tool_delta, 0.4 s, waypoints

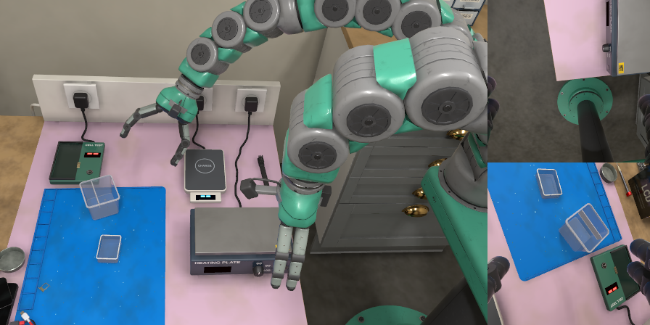R -135 780 745, -50 77 -40, -87 -45 20, 111, tips 0 -65 146, 12 64 147, -12 64 147. L 128 622 410, 0 100 0, 9 0 100, 126, tips 0 75 145, 12 -74 147, -12 -74 147. Camera 957, 7 74 67, 100 -10 0

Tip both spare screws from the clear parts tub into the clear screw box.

R490521561483510551499i500500500m500500500 L500500500500500500500
